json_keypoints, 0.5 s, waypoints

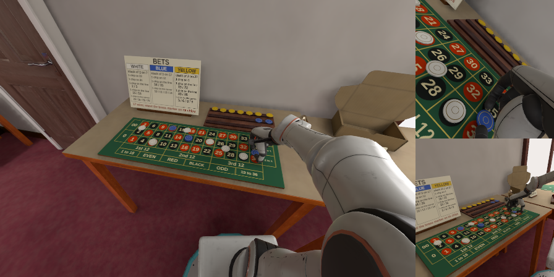R 502 -82 12, 1 0 -100, 100 4 1, 21, tips 24 37 155, 24 96 157, 9 63 93, -14 59 83, -31 58 75. Base. Camera 23 155 565, 73 -1 -69, -2 -100 0
{"arm": {"points": [500.7, -81.6, 131.6, 481.5, -82.6, 11.4, 522.4, -81.0, 11.8], "thumb": [24.2, 37.1, 154.6], "index": [24.4, 95.6, 156.6], "middle": [8.8, 62.9, 93.1], "ring": [-14.3, 59.0, 83.1], "little": [-30.5, 58.0, 75.1]}, "base": [0.0, 0.0, 0.000]}

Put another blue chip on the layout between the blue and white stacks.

{"arm": {"points": [545.7, -96.4, 166.2, 522.7, -97.5, 46.0, 571.0, -95.6, 46.5], "thumb": [23.2, 32.1, 154.6], "index": [23.4, 101.6, 156.6], "middle": [8.8, 61.8, 104.6], "ring": [-14.1, 59.1, 91.3], "little": [-29.3, 54.1, 82.0]}, "base": [-0.1, -0.1, 0.000]}
